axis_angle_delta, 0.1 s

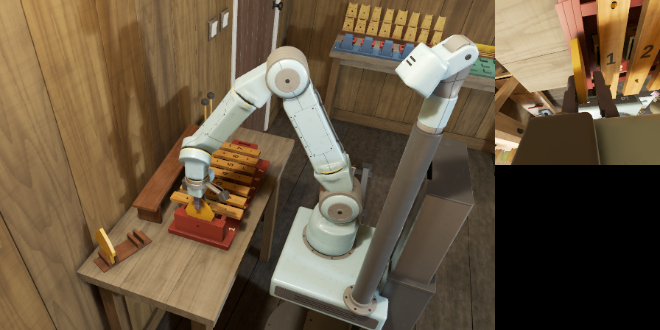R 452 115 151, 0 0 -100, 2 -100 0, 22. Base. Camera 59 870 979, 24 -75 -62, -94 -35 5

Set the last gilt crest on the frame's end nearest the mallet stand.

position: 0.1 0.2 3.0; rotation: 0.29 -0.90 0.33 0.1
base: 0.0 0.0 0.0
